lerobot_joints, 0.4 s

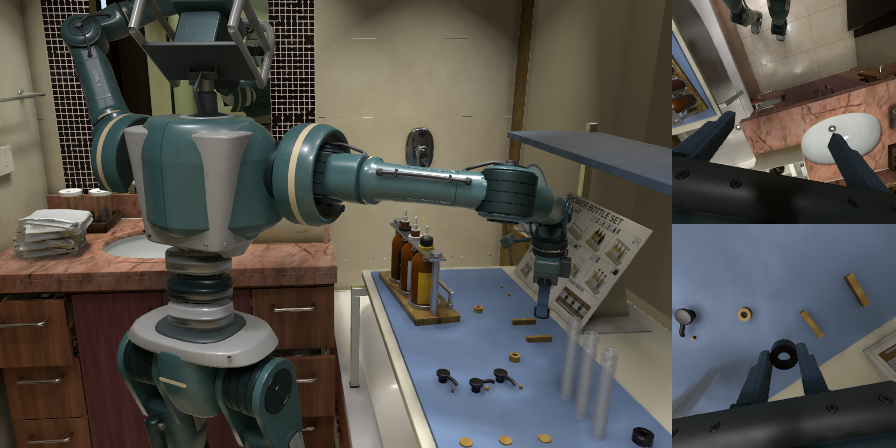R joints 71 91 -89 85 -88 72 -100, 347 -591 965, 0 0 -100, 100 6 0, 30. L joints -16 142 54 89 143 -109 42, 347 231 1414, 0 0 -100, 0 100 0, 110. Torso joints 493. Base. Camera -816 -667 1462, 87 41 -28, 43 -90 0
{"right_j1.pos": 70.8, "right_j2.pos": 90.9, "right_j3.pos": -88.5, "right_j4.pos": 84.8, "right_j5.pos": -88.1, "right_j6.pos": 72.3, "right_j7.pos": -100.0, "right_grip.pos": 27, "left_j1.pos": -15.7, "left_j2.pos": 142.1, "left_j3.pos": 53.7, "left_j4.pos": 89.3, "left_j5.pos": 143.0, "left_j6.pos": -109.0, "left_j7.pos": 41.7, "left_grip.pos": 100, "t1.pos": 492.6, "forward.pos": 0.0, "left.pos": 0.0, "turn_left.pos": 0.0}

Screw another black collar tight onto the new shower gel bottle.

{"right_j1.pos": 75.2, "right_j2.pos": 86.5, "right_j3.pos": -81.8, "right_j4.pos": 93.7, "right_j5.pos": -91.3, "right_j6.pos": 83.7, "right_j7.pos": -112.4, "right_grip.pos": 18, "left_j1.pos": -15.8, "left_j2.pos": 142.0, "left_j3.pos": 53.7, "left_j4.pos": 89.3, "left_j5.pos": 143.0, "left_j6.pos": -109.0, "left_j7.pos": 41.7, "left_grip.pos": 100, "t1.pos": 492.6, "forward.pos": 0.0, "left.pos": 0.0, "turn_left.pos": 0.0}
